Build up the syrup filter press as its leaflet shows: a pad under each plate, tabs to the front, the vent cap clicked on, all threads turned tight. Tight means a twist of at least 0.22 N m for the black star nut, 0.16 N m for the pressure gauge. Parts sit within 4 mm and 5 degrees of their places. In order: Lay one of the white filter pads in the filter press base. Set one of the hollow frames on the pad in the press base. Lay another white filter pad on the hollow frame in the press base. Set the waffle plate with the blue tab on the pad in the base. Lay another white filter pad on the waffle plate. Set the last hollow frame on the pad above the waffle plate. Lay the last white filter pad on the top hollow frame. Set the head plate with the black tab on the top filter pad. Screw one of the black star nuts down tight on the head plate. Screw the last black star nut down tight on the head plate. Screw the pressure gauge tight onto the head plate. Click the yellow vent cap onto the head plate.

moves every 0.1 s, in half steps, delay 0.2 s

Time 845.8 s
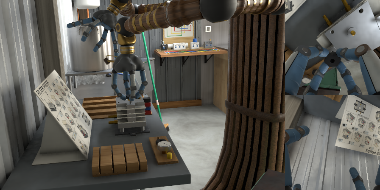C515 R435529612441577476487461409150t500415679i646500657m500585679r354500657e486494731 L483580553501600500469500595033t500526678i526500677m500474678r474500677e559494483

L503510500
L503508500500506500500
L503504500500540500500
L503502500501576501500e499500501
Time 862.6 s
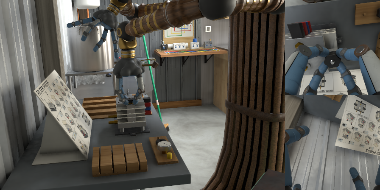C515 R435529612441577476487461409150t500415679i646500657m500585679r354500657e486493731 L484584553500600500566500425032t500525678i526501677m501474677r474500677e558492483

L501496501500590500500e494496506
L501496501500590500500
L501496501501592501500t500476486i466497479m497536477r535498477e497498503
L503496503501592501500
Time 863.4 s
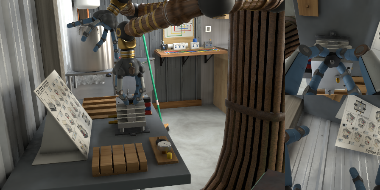C515 R435529612441577476487461409150t500415679i646500657m500585679r354500657e486493732 L483584553501600500437500423032t500525677i526501677m501473678r475499677e558490484

L504494501501592501500e497500503
L504496501500592500500
L504496501500590500500e496500504
L504494501500590500500
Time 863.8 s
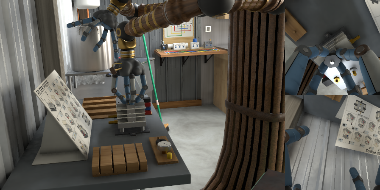C515 R435529612441577476487461409150t500415679i646500657m500585679r354500657e486493731 L483585553500600500402500483032t500525677i526501677m501473678r474500677e558489484

L503494500500590500500i466496478e499500501
L503496500501568501500t500488494i482498491m498519490r519499490
Lt500501500i500501500m500501500r501500500
L503496500500502500500i501501500m500499500r499500500
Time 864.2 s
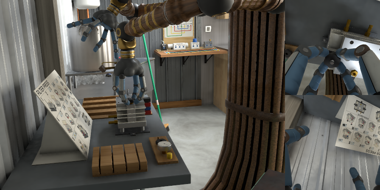C515 R435529612441577476487461409150t500415679i646500657m500585679r354500657e486493731 L483585553500600499412500548032t500525677i526500677m501473678r474500677e557489484

L503498500500494500500t500502500i501500500m500499500r499500500
L503500500500472500500t500501499i501500499m500499499r499500499e497502503
L504500499500436500500t500502499i502500499m500498499r498500499e499502501
L504498499500414500500t500509500i509499500m499491500r491500500
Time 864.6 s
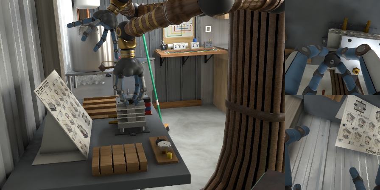C515 R436529612441577476487461409150t500415679i646500657m500585679r354500657e486493731 L483584553500600500413500549038t500527678i529501678m501470678r472500678e557489484

L504498499500408500500t500510501i510499501r490500501e499504501
L503500500500408500500
L503500500500408500500t500504501m500497501e497504503
L503498500500408500500
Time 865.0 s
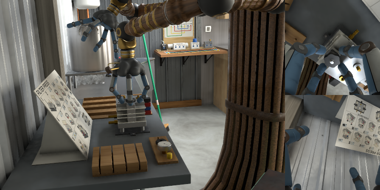C515 R435529612441577476487461409150t500415679i646500657m500585679r354500657e486493731 L483584553500600500401500487054t500536678i537500678m500463678r464500678e558489484

L503498500500408500500e497506503
L504498499500408500500r499500500
L503498497499408501500e497506503
L503500500499408501500
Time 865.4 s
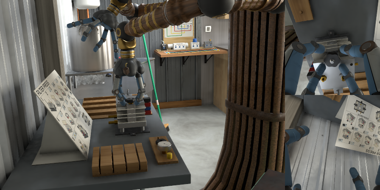C515 R435529612441577476487461409150t500415679i646500657m500585679r354500657e486493731 L483584554500600500434500425058t500538679i539500679m500461679r462500678e558490484

L503498500500408500500e497506503
L504498499500408500500
L503498497500408500500e497504503
L503500500500410500500
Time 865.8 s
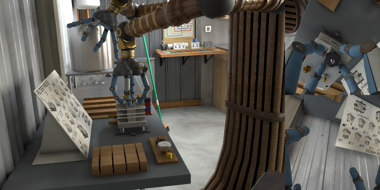C515 R435529612441577476487461409150t500415679i646500657m500585679r354500657e486493731 L483584553500600500500500400058t500539679i539500679m500461679r461500678e558491484

L503498500500410500500e496504504
L503498500500408500500
L503498497500408500500m499500500
L504500499500408500500e497506503
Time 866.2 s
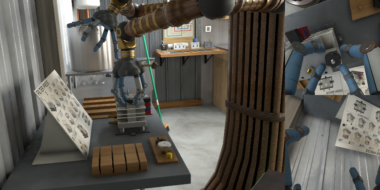C515 R435529612441577476487461409150t500415679i646500657m500585679r354500657e486493731 L483584553500600500565500424058t500539679i539500679m501461679r461500678e558491484

L503498500500408500500
L503498500500408500500
L503498500499408501500e497510503
L504500499499408501500
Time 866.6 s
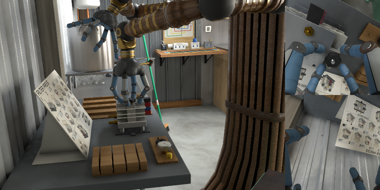C515 R435529612441577476487461409150t500415679i646500657m500585679r354500657e486493731 L483584553501600500599499486057t500539679i539500679m500462679r461500678e558492484

L504498499501408501500e497506503
L504498499501408501500
L503498500500410500500
L503500500500410500500e496508504
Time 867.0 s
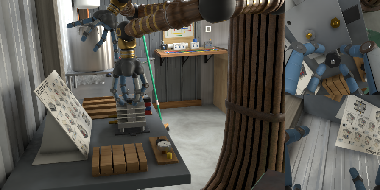C515 R435529612441577476487461409150t500415679i646500657m500585679r354500657e486493731 L483584553500600500584500555057t500539679i539500679m500462679r461500678e558494483

L501498499500408500500
L501498499500408500500
L504498499499408501500t500497500i497500500m500503500r503500500e500512503
L504498499499408501500t500491500i492500500m500509500r508500500e501508501
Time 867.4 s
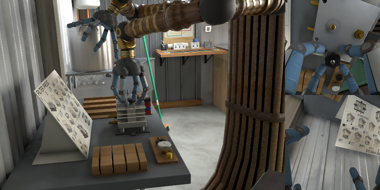C515 R435529612441577476487461409150t500415679i646500657m500585679r354500657e486494731 L483584553501600500528500596057t500539679i539500679m500462679r461500678e558496483

R504498499 L504500501500414500500t500488500i489500500m500512500r511500500e497506503
L503502500500448500500t500490500i489500500m500511500r511500500
Lt500494497i490500496m500510496r510500496
Lt500487493i479500489m500522488r521500489
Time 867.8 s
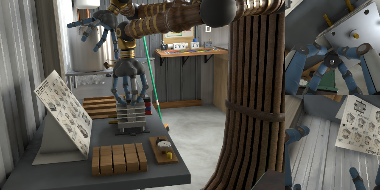C515 R436529612441577476487461409150t500415679i646500657m500585679r354500657e486493731 L483585554500600500464500593039t500529679i531500679m500470679r469500679e559497483

Lt500481488i473500483m500530481r528500482
Lt500481489r528500483
L503494500501514501500t500485492i479500488m500524486r523500487
L503494500501534501500
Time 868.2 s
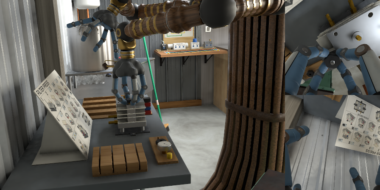C515 R435529612441577476487461409150t500415679i646500657m500585679r354500657e486493731 L483585553501600500462500592032t500525677i525500677m500473678r473500677e559498483

L503494500500560500500r523499487e497496503
L503494500500580500500t500482490i475501485m502528483r527498484
L503494500500588500500t500480488i472501482m502531480r530498481e493488504
L503494500500592500500t500477486i469501480m502534477r534498478
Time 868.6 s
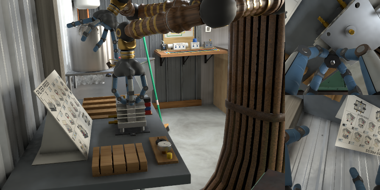C515 R435529612441577476487461409150t500415679i646500657m500585679r354500657e486493731 L483585553501600500495500600032t500525677i525499677m499474678r473501677e559497483

L503494500500592500500e497496503
L503494500501590501500i469502480e497492503
L503494500501590501500m502534478
L501494499500590500500e497496503
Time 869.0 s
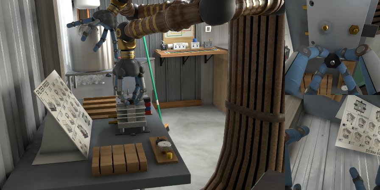C515 R435529612441577476487461409150t500415679i646500657m500585679r354500657e486493731 L483585553501600500561500579032t500525677i525499676m499474677r473501677e558496483

L501494499500592500500
L501494499500592500500e497494503
L501494499500590500500
L501494499501590501500e494492503
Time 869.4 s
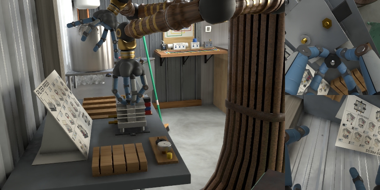C515 R435529612441577476487461409150t500415679i646500657m500585679r354500657e486493731 L484585553501600500598499521032t500525677i525500676m499474677r474501677e558495483

L501494499501590501500
L501492499500590500500e496496504
L500494500500592500500e494492506
L500494500501592501500i470503480m507533478r533495478
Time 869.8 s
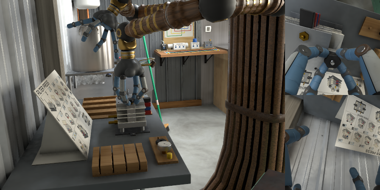C515 R435529612441577476487461409150t500415679i646500657m500585679r354500657e486494731 L484585553501600500588499453032t500525677i525500676m498474677r474501677e558493483

L503494500501592501500i469504480m512533479e499500501
L501494501500592500500
L503494503500590500500i467502479m511532479r532497479e494496506
L504494501500590500500i466500479r530498480
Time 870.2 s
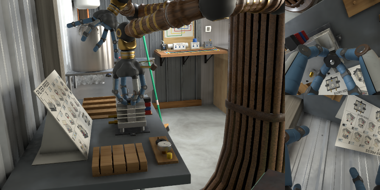C515 R435529612441577476487461409150t500415679i646500657m500585679r354500657e486493731 L483585553500600500536500407031t500525677i526501677m495475677r475500676e558492483

L504494501499592501500e499498501
L506494500500592503500e496494501
L506494500500590500500i465498478m509532480r530500481
L506494500500590500500e499500504
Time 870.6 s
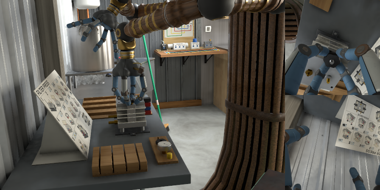C515 R435529612441577476487461409150t500415679i646500657m500585679r354500657e486493731 L483585553500600500467500406031t500525677i527502677m497475677r476499676e558491484

L504494499501592501500m511532480
L504494499501592501500e500498500
L504494499501590501500
L504494499500590500500i465498477m511532478r530501480e499498501
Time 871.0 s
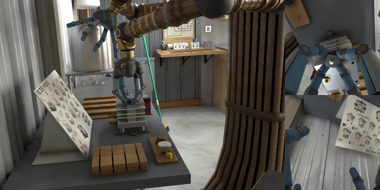C515 R435529612441577476487461409150t500415679i646500657m500585679r354500657e486493731 L483585554501600500414501449031t500525677i527502677m497475677r476499676e557491484

L503494497500590500500
L503494497501590501500m511533478r529502480e500498500
L503492497501590501500
L503492497501570501500t500488494i481499490m504518491r516501492e497494500
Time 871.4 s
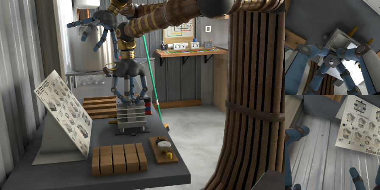C515 R435529612441577476487461409150t500415679i646500657m500585679r354500657e486493731 L483585554501600500401501517031t500525677i527502677m498474677r476499676e557490484

L501494499t500500501i500501500m501500500r501499500e497498503
L501494499500502500500t500501500i501501500m502499500r500499500
L501496499500492500500t500502500i502501500m502499500r500499499
L503498497500472500500t500502499i502501500m502499499r499500499
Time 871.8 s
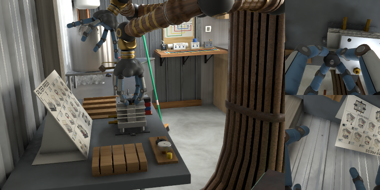C515 R436529612441577476487461409150t500415679i646500657m500585679r354500657e486494731 L483585554500600500416500554034t500526678i528501678m496473678r474499678e557489484

L503498497500438500500t500502499i502500500m502499499r499500499e499506501
L503500497500414500500t500510500i508499500m502491499r490501500
L503500500500408500500t500509502i507498501m501490501r488502501e497506503
L503500500500408500500i506499501r491501502
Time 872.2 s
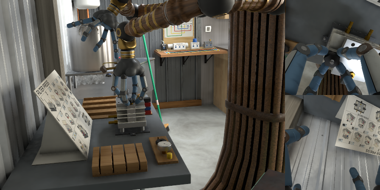C515 R435529612441577476487461409150t500415679i646500657m500585679r354500657e486493731 L483585553500600500403500523039t500529677i531502678m499471678r472498677e558490484

L503498500499408501500t500503501m501496501e497504503
L504498499500408500500i502499500
L504500499500408500500r498501501e499504501
L503500500500408500500
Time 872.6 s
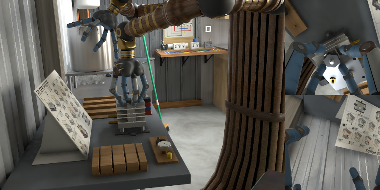C515 R435529612441577476487461409150t500415679i646500657m500585679r354500657e486493731 L483585553500600500412500453056t500538679i537501679m500462678r462499679e558490484

L503500500500408500500e496506504
L503500500500408500500
L503500497499408499500r498502500e496506504
L503500497499408499500
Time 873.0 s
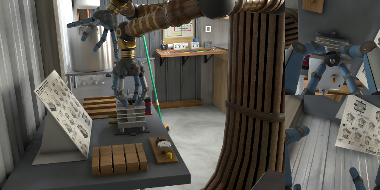C515 R435529612441577476487461409150t500415679i646500657m500585679r354500657e486493731 L483585553500600500465500406057t500538678i538500679m500462678r462499679e558491484

L501500499500408500500e496506504
L503500500500408500500m499499501r500499500
L504498499500408500500r501499500e497506503
L503498500500408500500
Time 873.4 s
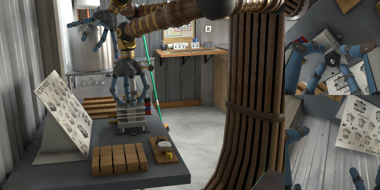C515 R435529612441577476487461409150t500415679i646500657m500585679r354500657e486493731 L483585553500600500535500406057t500538678i538500679m501462678r460501679e558492484

L501500499499408501500e496506504
L501500499500408500500m499499501
L504500499500408500500e496504504
L504500499500408500500
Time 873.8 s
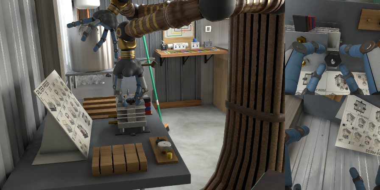C515 R435529612441577476487461409150t500415679i646500657m500585679r354500657e486493731 L483585553500600500588500452057t500538678i538500678m500462679r461500679e558493483

L504500499500408500500m498498501
L503500500500408500500m499499500e494506506
L503500500500408500500
L503500500500408500500i501499501m501500499
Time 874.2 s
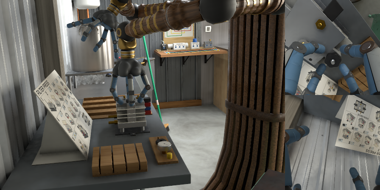C515 R435529612441577476487461409150t500415679i646500657m500585679r354500657e486493731 L483585553500600500598500522058t500538678i538500678m499461679r461500679e559495483

L503500500500408500500e496508504
L503500497500408500500t500501501i502499501
L503500497500408500500
L503500497499408501500i502499501e496506504
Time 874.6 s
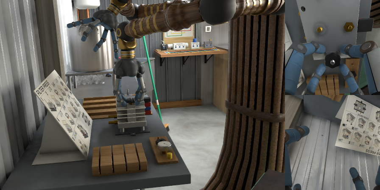C515 R436529612441577476487461409150t500415679i646500657m500585679r354500657e486494731 L483585554500600500560500580058t500538678i538501678m500461679r461500679e558495483

L503500500499408501500t500497500i498499501m500503500r503500500
L503500500500410500500t500492500i492500500m500508500r508500500
L503500500500416500500t500488500i487500500m500511500r512500500e499512504
L503500500500448500500t500493500m500511500r511500500
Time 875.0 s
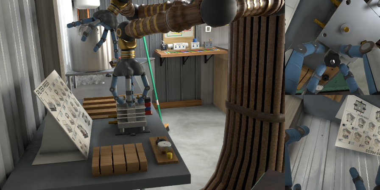C515 R436529612441577476487461409150t500415679i646500657m500585679r354500657e486494731 L483585553500600500492500600055t500537679i538500679m500462679r462500679e559497483

L503500500499482501500t500495500i494500500m500505500r505500500
Lt500499500i498500499
Lt500491496i486500493m500513493r514500493
L503500497500504500500t500484491i476500486m500523487r523500487
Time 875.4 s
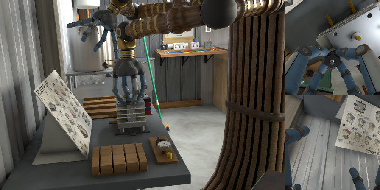C515 R436529612441577476487461409150t500415679i646500657m500585679r354500657e486493731 L483585553500600500460500592037t500527679i528500680m500471679r472500679e559498483

L504500499500518500500t500484491i476500486m499524486r524500486
L503498500500534500500t500484491i474500485m500525486r526500485
L503498500499558499500t500481489i471501482m500529483r530499482e490488507
L504498499500580500500t500479488i468501480m501532481r532499480
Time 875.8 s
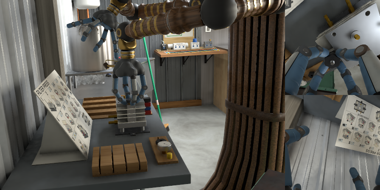C515 R435529612441577476487461409150t500415679i646500657m500585679r354500657e486493731 L483585553500600500470500595032t500524677i525499678m500473678r474500678e559499483

L504498499500590500500r533499479
L503498497500592500500e497494503
L503498497500592500500
L501498499499592501500t500480488i470501481m502530482r532498480e493490504
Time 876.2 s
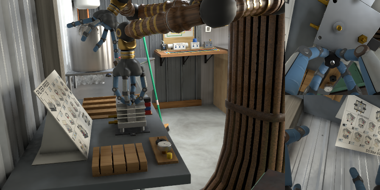C515 R435529612441577476487461409150t500415679i646500657m500585679r354500657e486493731 L483585554500600500530500595031t500524677i524499677m499473677r474501678e559497483

L504498499499592501500i470506481m505529482r532495480
L503496497500592500500i472507482r532494480e497496503
L501498499500574500500
L501498499499550501500i470505482m504530482r533496480
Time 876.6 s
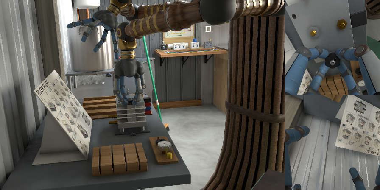C515 R435529612441577476487461409150t500415679i646500657m500585679r354500657e486494731 L484585554500600500585500553031t500524677i524497677m498474677r473502678e559495483

L501496499499536501500t500478487i469505480m503531481r534496478e497498503
L501496499500532500500
L501498499500530500500
L501496499499530501500e496498504
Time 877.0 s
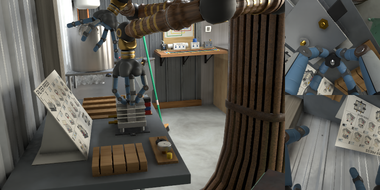C515 R435529612441577476487461409150t500415679i646500657m500585679r354500657e486493731 L484585553500600500598500517031t500525677i524499677m500474677r474501678e558495483

L501496499499542501500
L501496499500566500500i468506480r534495478e493492504
L501496499500584500500
L500496500499590501500e496496504
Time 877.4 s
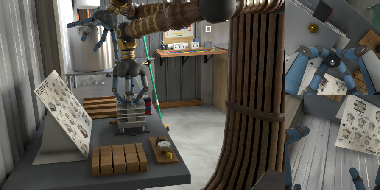C515 R435529612441577476487461409150t500415679i646500657m500585679r354500657e486493731 L484585553501600500599500486031t500525677i524499677m500474677r474501678e558494483

L500496500499592501500
L500498500500592500500e496496504
L500496500500592500500i469507481m503530482r533495479
L500496500500592500500e497496503
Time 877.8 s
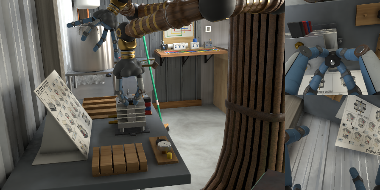C515 R436529612441577476487461409150t500415679i646500657m500585679r354500657e486493731 L484585553501600500567499426031t500525677i525499677m500474677r474501678e558493483

L501496501501592501500
L501496501500592503500e497496503
L501496501499592501500
L501496501500592500500m504529483r532494480e493494504
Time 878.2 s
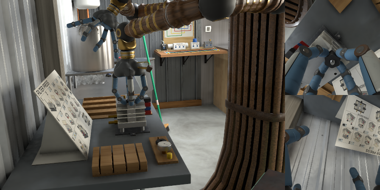C515 R435529612441577476487461409150t500415679i646500657m500585679r354500657e486493731 L484585553501600500504500400031t500525677i525499678m500474677r474501678e558492483

L501496501501590501500
R503498500 L503498500500500500500t499479488i469510481r532492480e496504504
Lt499479488i469516480m509528483r532489480
hold
